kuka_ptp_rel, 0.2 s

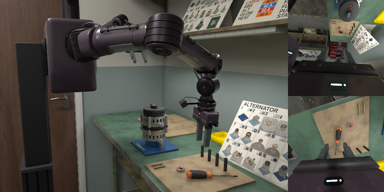R joints 100 64 -116 97 -71 6 -48, 464 -350 175, -1 7 -100, 18 98 7, 48. L joints 117 67 -90 123 -61 40 77, 400 98 462, 0 -67 -75, 100 0 0, 50. Torso joints 887. Base. Camera -87 -1055 494, 40 90 -17, 91 -40 0

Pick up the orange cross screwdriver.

R: PTP_REL {A1 -3.30, A2 -2.88, A3 -0.18, A4 -2.80, A5 2.70, A6 -1.47, A7 3.10}
